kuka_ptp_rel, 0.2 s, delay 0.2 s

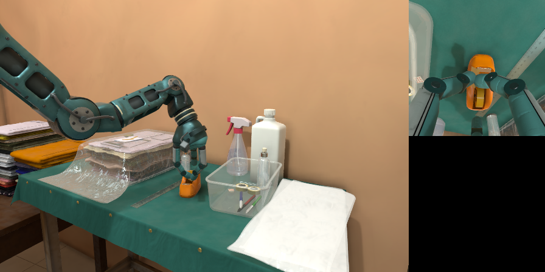R joints 13 36 72 -33 -95 -105, 578 -159 70, 11 9 -99, 4 99 10, 50, tips 0 -10 153, 4 2 150, -73 42 152. Torso joints 628. Camera -76 -643 351, 81 54 -21, 55 -83 0

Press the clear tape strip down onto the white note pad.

PTP_REL {A1 0.51, A2 -0.66, A3 1.08, A4 0.11, A5 -0.10, A6 -0.64}
GRIP(34.6)
